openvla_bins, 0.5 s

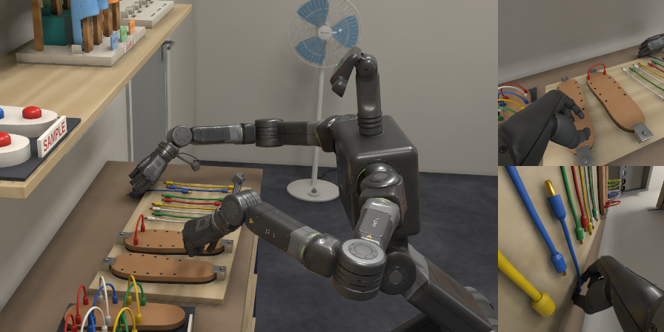R -353 83 2203, -70 64 31, -7 37 -93, 6, tips 15 31 124, 16 62 125, 6 43 73, -9 40 64, -21 39 58. L -114 199 1728, 2 65 76, 99 6 -8, 10, tips 15 -29 125, 15 -64 125, 7 -43 74, -10 -41 66, -22 -39 60. Base. Camera 911, 3 -93 -37

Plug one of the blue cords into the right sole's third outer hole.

128 128 128 128 128 128 1 128 131 128 129 123 128 128 128 128 127 129 130 128 128 129 128 128 128 128 128 128 26 128 128 128 128 128 128 128 128 128 128 128 128 128 128 128 128 128 128
